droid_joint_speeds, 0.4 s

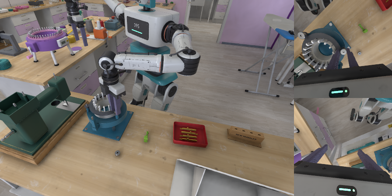R joints -16 126 25 114 -56 81 -146, 375 -332 303, 0 0 -100, 0 100 0, 128. L joints 89 49 -89 93 89 -91 48, 498 263 162, 0 0 -100, -5 100 0, 30. Torso joints 375. Base. Camera 744 759 685, -52 -57 -64, -75 66 2

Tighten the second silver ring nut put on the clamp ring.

[0.00, 0.00, 0.00, 0.00, 0.00, 0.00, 0.00, 0.00, 0.04, 0.00, -0.06, 0.00, 0.02, 0.02, 1.96, 0.76, 0.002, 0.000, 0.000, 0.000]
